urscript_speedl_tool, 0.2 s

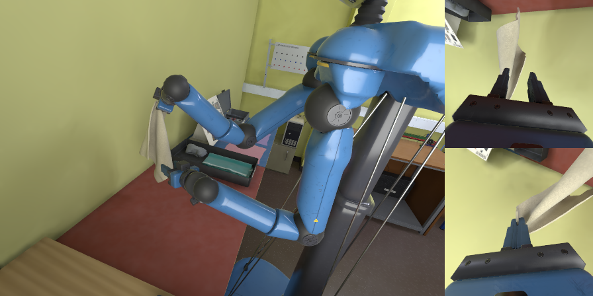R -191 259 828, -35 47 81, -17 82 -55, 3. L -130 448 688, -62 21 76, -78 0 -63, 40. Base. Camera 704, 6 45 89, 99 -14 0

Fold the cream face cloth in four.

speedl(in_tool([0.000, 0.000, 0.000, 0.00, 0.00, 0.00]), a=5) # right
rq_move(255) # right
speedl(in_tool([0.000, 0.000, 0.000, 0.00, 0.00, 0.00]), a=5) # left
rq_move(146) # left
set_base([0.000, 0.000, 0.00])
